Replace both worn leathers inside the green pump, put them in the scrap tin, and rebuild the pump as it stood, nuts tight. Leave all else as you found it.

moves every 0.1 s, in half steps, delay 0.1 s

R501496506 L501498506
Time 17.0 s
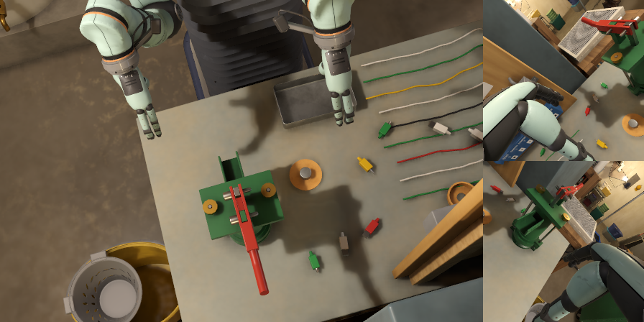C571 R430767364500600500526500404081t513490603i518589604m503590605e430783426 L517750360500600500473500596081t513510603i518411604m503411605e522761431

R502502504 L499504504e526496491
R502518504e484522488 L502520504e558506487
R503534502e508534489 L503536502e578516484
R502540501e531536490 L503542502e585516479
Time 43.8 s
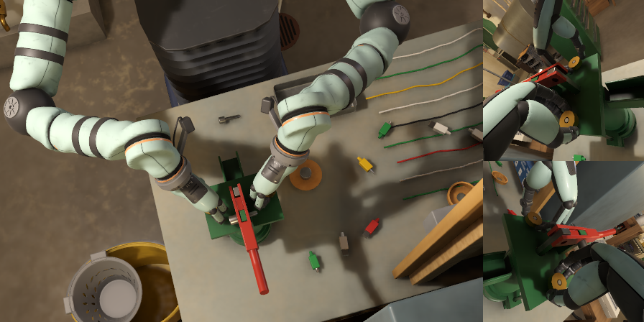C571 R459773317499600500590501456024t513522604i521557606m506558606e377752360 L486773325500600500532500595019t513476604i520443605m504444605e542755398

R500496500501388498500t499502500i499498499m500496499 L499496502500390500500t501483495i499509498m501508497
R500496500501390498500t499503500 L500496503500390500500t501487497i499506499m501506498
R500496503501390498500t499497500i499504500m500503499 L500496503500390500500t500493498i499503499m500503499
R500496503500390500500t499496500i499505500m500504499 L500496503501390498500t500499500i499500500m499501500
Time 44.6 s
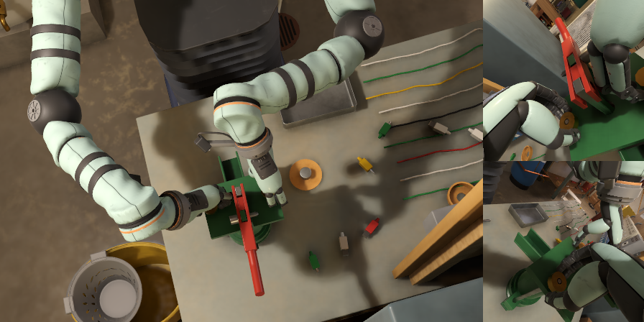C571 R459773317499600500598501522032t512517605i519562605m506561604e387750358 L486773325500600500465500594025t513479604i520441605m504442605e533751393

R502496504498610499500 L502496504500612500500t500503500m500497500
R502498501498608499500 L503498502500612500500t500502500
R502498501500608500500m500499501e479496505 L503498500500612500500
R500498503501608498500 L503496500500610503500t500502500m501500500e494506501
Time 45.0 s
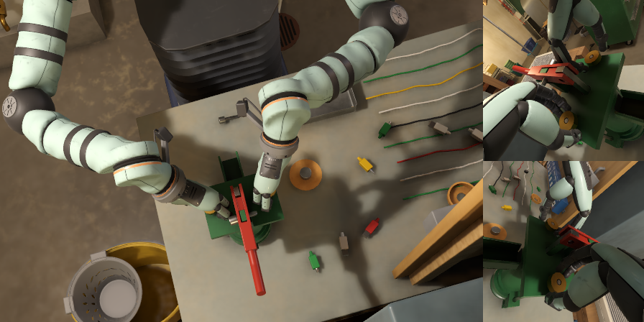C571 R459773317499600500582501443033t512517605i520562605m505563605e377751360 L486773325501600500546499589029t513481604i520439605m504439605e542754398

R500496503498610499500 L502496501500610503500i500499500m501500500
R500496503500610500500 L500498503499610502500
R500496503500610500500t501505500i500495500m500495500 L500498503499610502500t500496500i500504500m501505500
R500498503499610502500 L499498502500610500500t500488498i500506499m500506498
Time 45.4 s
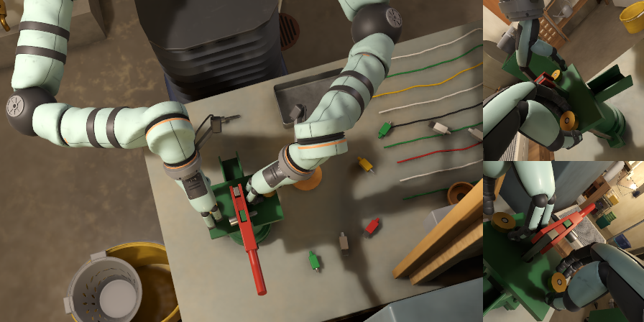C571 R459773317501600501503501400029t512519605i520560605m505560606e384745357 L487773325500600500599500515028t513481604i520440605m505441605e534750393

R499494502499586502500t500503500i500497500m500497500 L496494502500586500500t502471490i499514496m500513495
R499492502499540502500t501512497i499494499m500494498 L497494505500540500500t505459478i497521492m499519490
R498494503499510502500t502524492i498489497m500489495 Lt504466483i498517494m500516493
Rt503527490i498488496m500487495 Li498518494m500516493
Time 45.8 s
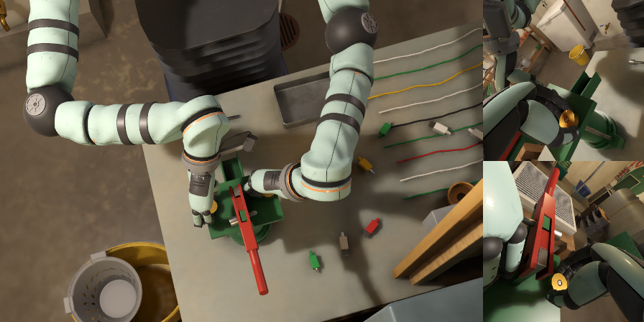C571 R459773317500600500475500403021t513523604i520555605m505556605e392740355 L487773324499600500599501487019t513475603i520443604m504444604e525743389

Lt503470486i499517495m501514494
R498496503502476501500t502522493i499490497m499490497 L497494505501476498500t502476490i498512497m500511496
R499496504502432501500t502519494i499492498m499492497 L498494506501432498500t501481494i498509498m500508498
R498496503500400500500t501515496i500494499m500494498 L498494506498400499500t501487496i498506499m500505499
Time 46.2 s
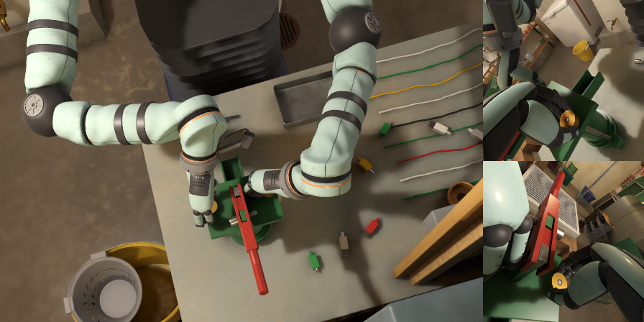C571 R459773317500600501498501400020t513523604i520555605m505556605e388743356 L487773325500600501599500511020t512476604i521444605m505444605e531747391

R498496503498390499500t500511497i500496499m500495498 L499496504499390502500t501491498i499504499m500503499e563546539
R498496503498388499500t500507498i500497499m501497499 L499496504499390502500t502493498i499502499m500502499
R499496502500388500500t499505499i499498499m500497499 L498496503500390500500t502496499i499501499m500502499
R500496500501390498500t499503499m500497499e495522507 L499496502499390502500t503497500i499501500m500501500e509500504
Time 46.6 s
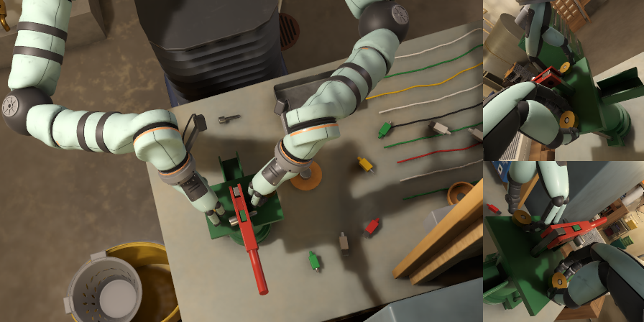C571 R459773317498600500579502439022t513523604i520557605m505557605e377749359 L486773325500600501551499586022t512477604i520443605m505443605e542753398

R500496500500390497500t499504499 L499496502499390502500t503495499i499502500m500503499
R499496502500390497500t500508498i500496499m500496499 L500496503500390500500t503489497i499505499m500505498
R499496502501390498500t500512497i500495499m500494498 L500496503500390500500t503484495i499508498m500508497
R502496501501388498500t500506499i500497500m500497500 L499496502498388499500t501492498i500504499m500504499
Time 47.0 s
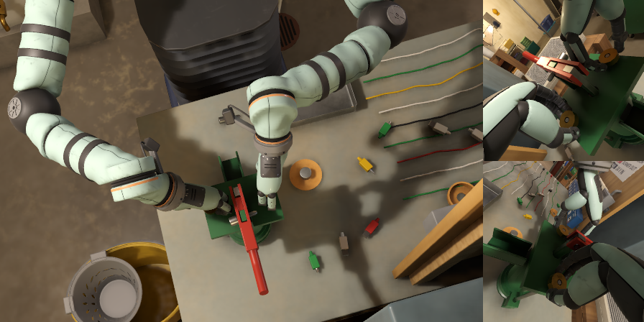C571 R459773317499600500600501506022t513523604i520556605m505557605e383750358 L486773325499600501481499598021t513476604i520443605m505443605e537750395

R502494501501388498500t500499500i499500500m500500499 L499494502500388497500t499501500i500499500m500499500
R502494504500440500500t500498500i499501500m500501500 L502494501500440497500t499502500
R502496504499528502500t499497500i499502500m500502500 L502496501500528497500t500503500i500498500m500498500
R501496506499588502500t499497500i500502500m500503500e432538513 L501496506498588499500t501502500i500497500m500497500
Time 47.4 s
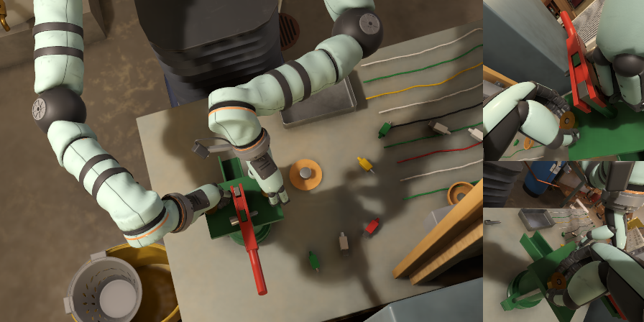C571 R459773317499600500595501532026t513520604i520559605m505558605e391746357 L486773325499600501456499590026t512480604i520441605m505441605e530748391

R501496506500608500500i500503500m500504500 L501494506498608499500t500503500i500496500m500496500
R500496503498610499500t500498500 L502494504498610499500i500498500
R502496501498608499500t500498500i500501500 L504498501499610502500m500499500
R502498501500608497500i500501500 L504498501499610502500
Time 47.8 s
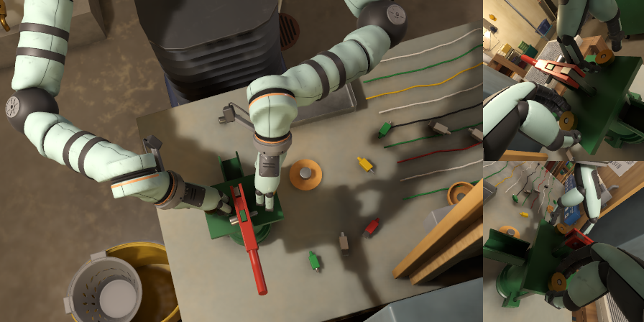C571 R459773317499600500592501461031t513518604i520561605m505561605e377750359 L486773325500600501527499596031t512482604i520439605m505438605e542752398

R500498503500610497500e501488496 L503496500499610502500t500501500e496510499
R500496503500610500500 L502496501499610502500
R500496503500610500500 L500498503499610502500
R500496503500610500500t500505500i500495500m500495500 L502496501500610500500t500496500i500505500m500504500
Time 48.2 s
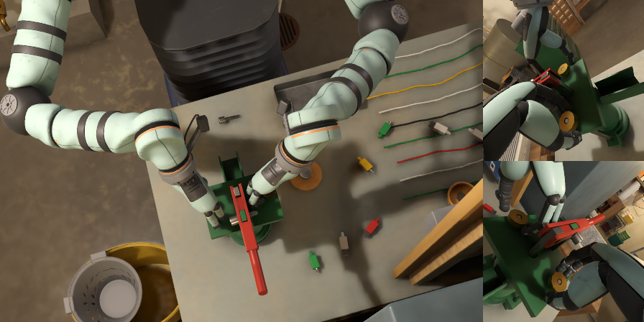C571 R459773317500600501523501403032t513517604i520561605m505562605e380745357 L487773325500600500593500536031t512483604i520439605m505439605e538751395

R500496503499610502500 L499496502500610500500
R499494502499560502500 L496494502499560502500m501504500
R499494502499472502500t500505499 L498496503500472500500t501497500i499502500m500501500
R498496506500412503500t501517495i499493498m500494497 L499496504501412496500t502484496i499507498m500507498
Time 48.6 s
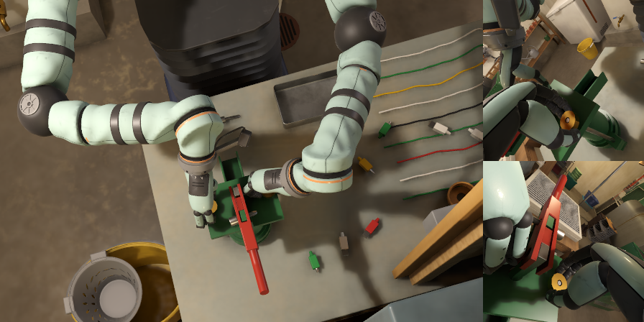C571 R459773317500600500499500400024t513521605i520557605m505557605e387742356 L486773324499600500599501511024t512479604i520442605m506443605e532747392

R497496505500392500500t502527490i499488496m500489495 L499496504500392497500t504471488i498514495m499512494e561540538
R499496502500388500500t502526490i498487495m500487494 L499496504500388500500t504469486i498516494m499515493
R497494500498388499500t501523491i498486495 L499496504499390502500t504471488i498516495
R497494500500388497500t501522492i498488496m500488496e494524508 L499496502499390502500t503475490i498514496m500513495
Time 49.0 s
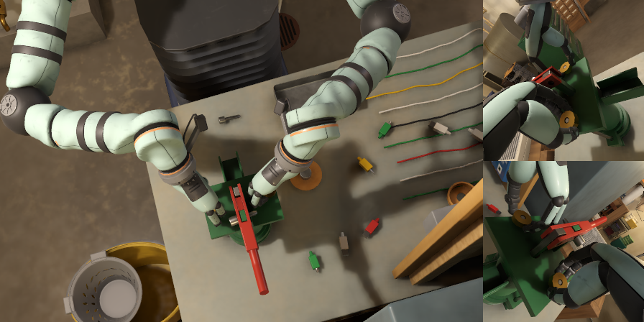C571 R459773318499600500572501431020t514524604i519556605m505557604e376748359 L486773325500600501560499580019t512476604i520444605m504444604e543752398

R500494500501390498500t500519493i499489497m500489496 L499496502499388502500t503479492i498512497m501511496
R500494500501388498500t499516495i499492498m500492498 L499496502500388500500t502484495i498509498m501508498e469486478
R500494500500388497500t499514496i500493499m500494498 L499496502498390499500t502489497i498507498m500506498
R502494501500388497500t499507498i500496499m500496499 L500496503498390499500t501494499i499504499m500504499
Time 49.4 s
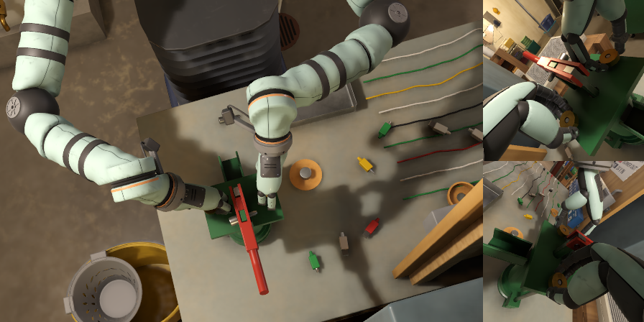C571 R459773317499600500599501517021t514524604i520556605m506557605e383749358 L486773325499600500471499596021t512477604i520443605m505443605e538748394

R502494501501390498500t500501500i500499500m500499500 L500496503498390499500t500499500i500501500m499501500
Rt500499500i499500500m500500499 L500496503500440497500t500500499i501500500m500499500
R502496504500526500500t500498500i499501499m500501499 L500496503500528497500t500501500i500499500
R502496504499588502500i499502499m500502499 L500496503500588500500i500498500m500498500
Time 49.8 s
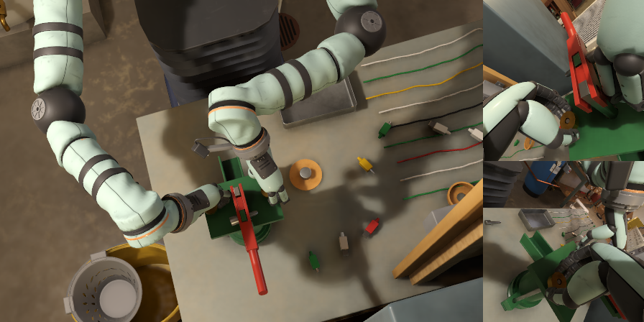C571 R459773317499600500595501532025t515521604i520558605m506558605e391746356 L486773325499600501456499590024t512479604i521442605m505442605e531746391

R501494506498606499500t499498500i500502500m500503500 L502496504498606499500t500502500i500497500m500497500
R500496503498610499500t500497500i500503500m500504500e438516515 L502496504498610499500t500503500i500496500m500496500
R500498503500608500500i500502500 L503496502499612502500i500498500
R500498503501608498500t499497500i500501500m500501500 L503496500499612502500t500503500m500499500
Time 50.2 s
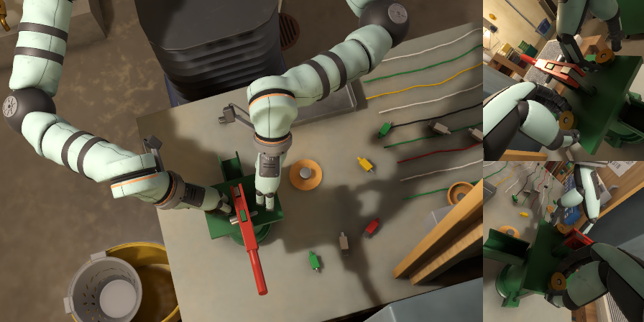C571 R459773317499600500588501452030t515519604i520561605m506562605e376749359 L486773325500600501537499593030t512481604i521439605m505438605e542751397

R500498503500610497500e501484496 L503496500499610502500t501502500m500501500
R500496503498610499500 L502496501499610502500m500501500
R502496501500608500500t499499500i500501500 L502496501499610502500i499500500
R502496501500610500500t499505500i500496500m500496501 L499496502499610502500t500496500i499505500m501505500
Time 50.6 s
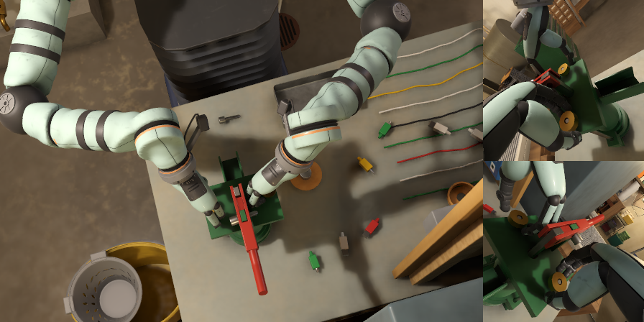C571 R459773317500600501534501406032t514517604i520561605m506561605e380744357 L487773325500600500590500545031t512483604i521439605m505439605e539750395

R500496503499610502500 L499496502499608502500
R499494502499586502500m500496500 L498496503500584500500
R499494502499542502500t500505499 L497496505498542499500t500501501i500501500m500501500
Rt502520494i499492498m499491496 Lt501492498i499505498m499505498
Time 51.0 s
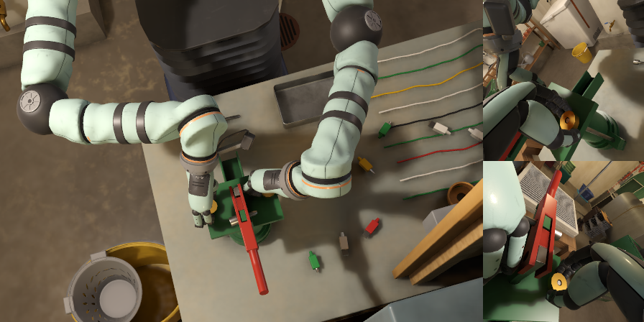C571 R459773317501600500475500403025t513520604i520557605m506558605e391737355 L486773324499600500599501487025t512480604i520443606m506443605e525742389

Rt504533486i498485495m499485494 Lt502479494i499511497m499510496
Rt504534484i498483494m499484493 Lt503470488i498514495m499513494
R499496502500474500500t503530487i498484495m499485494 L500496503501474498500t503475490i499512496m500511495
R499496502500430500500t503526490i499487496m499487495 L500496503501430498500t502476492m500512496
